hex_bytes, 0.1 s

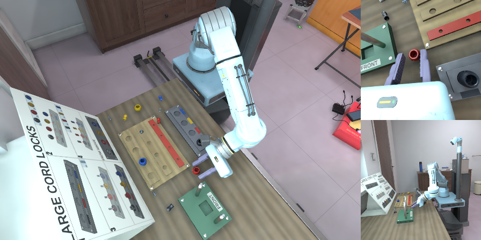R 78 673 255, -76 55 -34, -40 1 91, 34. Base. Camera 695, 3 85 53, 100 -4 0

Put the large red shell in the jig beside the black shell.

7FE7F780F80080080086D800800800
